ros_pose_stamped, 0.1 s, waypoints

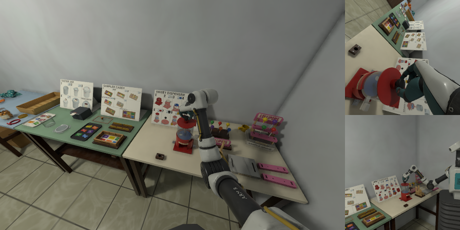R 606 -264 255, 27 -22 -94, 66 75 1, 12, tips 15 27 124, 16 66 125, 6 44 71, -10 40 63, -21 39 56. Base. Camera 90 -27 681, 78 -22 -59, -27 -96 1
pose: {position: {x: 0.6063, y: -0.2643, z: 0.2552}, orientation: {x: 0.349, y: 0.921, z: -0.057, w: 0.166}}
gripper: {position: 0.0124}
thumb: {thumb_x: 0.0150, thumb_y: 0.0274, thumb_z: 0.1235}
index: {index_x: 0.0163, index_y: 0.0660, index_z: 0.1251}
middle: {middle_x: 0.0061, middle_y: 0.0436, middle_z: 0.0707}
ring: {ring_x: -0.0101, ring_y: 0.0404, ring_z: 0.0630}
little: {little_x: -0.0209, little_y: 0.0390, little_z: 0.0564}
base: {forward: 0.0000, left: 0.0000, turn_left: 0.000}

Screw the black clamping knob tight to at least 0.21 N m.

pose: {position: {x: 0.6077, y: -0.2668, z: 0.2552}, orientation: {x: 0.577, y: 0.814, z: -0.036, w: 0.058}}
gripper: {position: 0.0000}
thumb: {thumb_x: 0.0200, thumb_y: 0.0634, thumb_z: 0.1075}
index: {index_x: 0.0223, index_y: 0.0290, index_z: 0.1071}
middle: {middle_x: 0.0061, middle_y: 0.0435, middle_z: 0.0694}
ring: {ring_x: -0.0102, ring_y: 0.0405, ring_z: 0.0615}
little: {little_x: -0.0199, little_y: 0.0400, little_z: 0.0544}
base: {forward: 0.0001, left: 0.0001, turn_left: 0.000}
